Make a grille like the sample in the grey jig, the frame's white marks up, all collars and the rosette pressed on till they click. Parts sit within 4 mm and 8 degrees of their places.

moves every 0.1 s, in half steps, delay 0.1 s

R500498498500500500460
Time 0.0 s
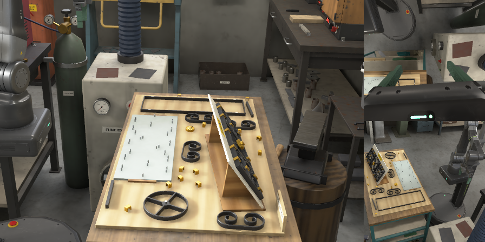C526 R398636759500600500498500600110e354553681

R508500491500500500460
R519504483500500500460
R540508471
R561510458500500500460
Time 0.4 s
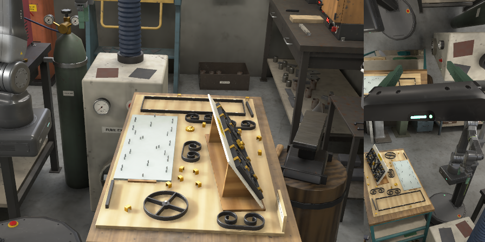C526 R404637755500600500498500600076e355553680

R574514451500500500460
R581516444500500500461
R584516442
R586516441
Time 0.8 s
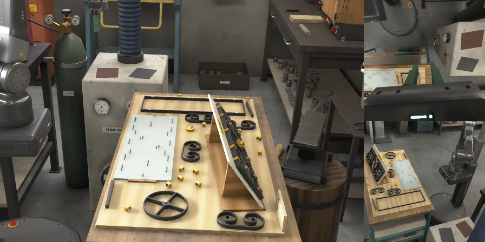C526 R420641744499600500498500600030e360553680

R586516441
R586516441
R584516442
R584516442
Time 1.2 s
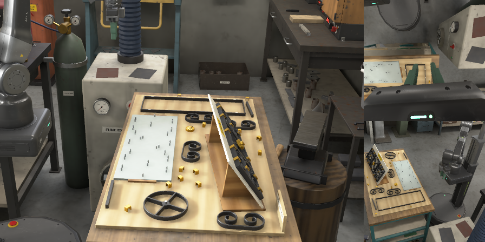C526 R439645732499600500498500600030e368555681

R584516440
R584516440
R586516442
R584516442
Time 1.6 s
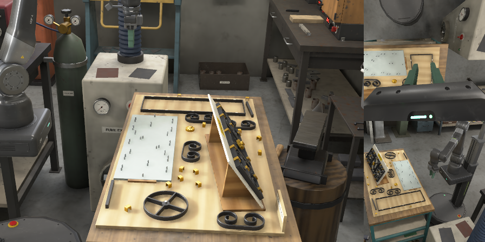C526 R458648719499600500498500600030e379558682

R584516442
R584516442
R577514445
R568512451
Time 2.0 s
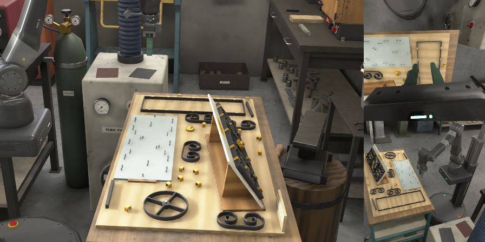C526 R478652705499600500498500600030e392563682

R552510463
R533506476
R515502486
R503500494
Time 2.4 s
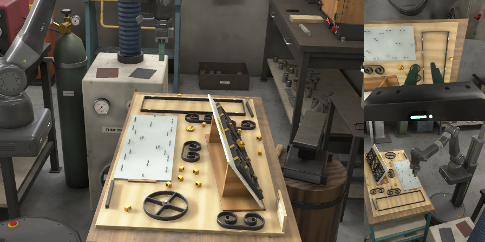C526 R485654701499600500498500600030e399567682

hold
R498500500
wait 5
R496496497
hold
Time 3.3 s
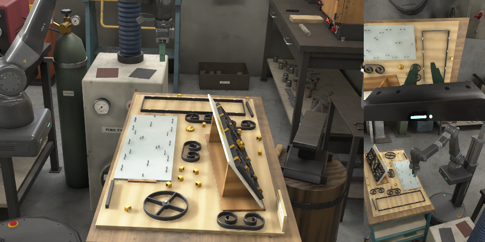C526 R485654701500600500498500600030e399567682

R496498497
hold
hold
B502500499
B510503496
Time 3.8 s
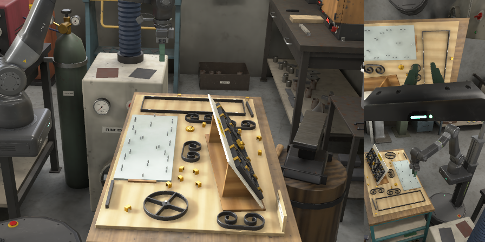C526 R485654700500600500498500600030e399567681

B525508491
B539513486
B545514483
B542513484
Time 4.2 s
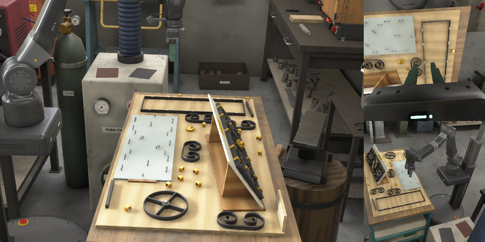C526 R501654700500600500502500600030e415567684

B532510488
B516505493
hold
hold
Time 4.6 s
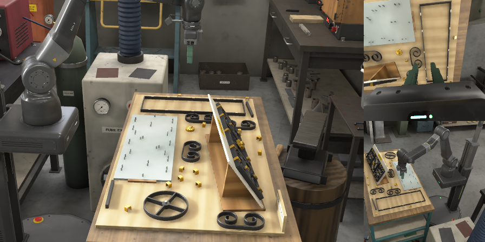C526 R511654698499600500504500600030e423566684

hold
hold
hold
hold
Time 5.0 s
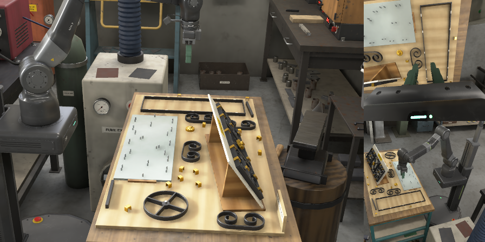C526 R511654698499600500504500600030e424567685

hold
R498514498500500500483
R498534498
R498560498
R496580497
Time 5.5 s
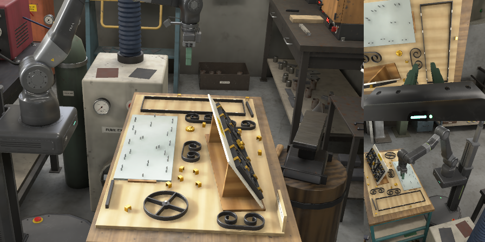C526 R511659698499600500504500600018e426568685

R498594498
R498602498
R496604497
R496602497
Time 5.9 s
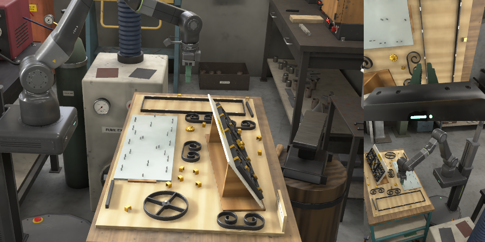C526 R511684698499600500504500600013e434574688

R498592498
R498580498
R496556497
R496534497
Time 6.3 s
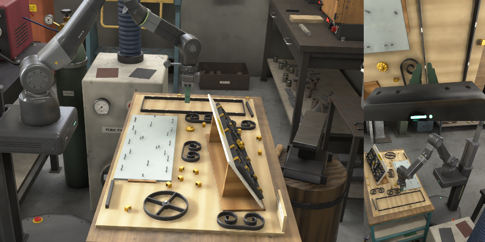C526 R510701697499600500504500600013e442582691

R498514498
R498504498
hold
hold
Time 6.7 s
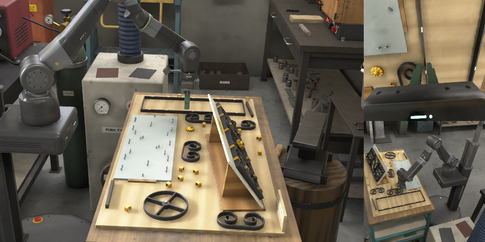C526 R510704697499600500504500600013e443583691

R500508502500498498500
R502518502
R500524502
R498524500
R498518500
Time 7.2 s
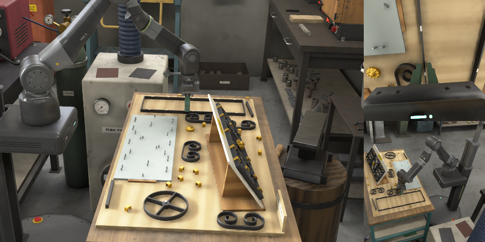C526 R511709698500600500503500600013e445585692

R498508498
R498502498
hold
R498500500500500500487
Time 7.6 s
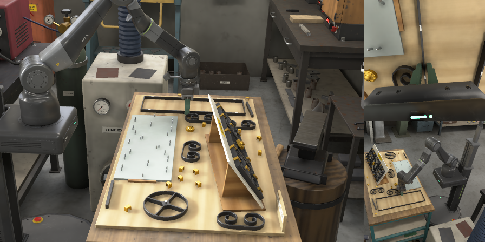C526 R511711698500600500503500600013e446586692

hold
hold
hold
hold
hold
